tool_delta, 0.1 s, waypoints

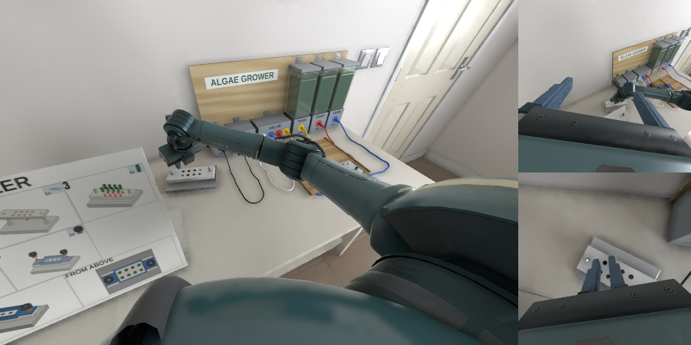R -269 389 456, -37 86 34, 68 1 73, 16. L -325 -32 186, 5 35 94, 95 26 -15, 110. Base. Head -26 43. Camera 1328, 0 69 73, 100 0 0

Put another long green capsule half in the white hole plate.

R417589428488500520501 L501500500 B500500500 E497500
